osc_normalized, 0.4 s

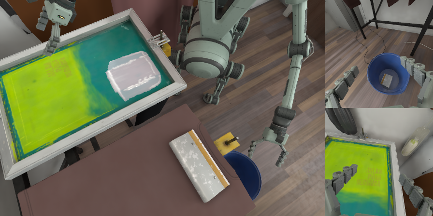R 553 -579 865, 50 -56 -66, -76 -64 -3, 116. L 675 367 484, 82 -3 -57, -4 -100 -1, 116. Camera 863 -73 1332, -36 -10 -93, -26 97 0

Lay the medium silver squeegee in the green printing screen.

[0.248, 0.459, 0.207, -0.044, -0.082, 0.103, -1.00, 0.000, 0.000, 0.000, 0.000, 0.000, 0.000, -1.00]
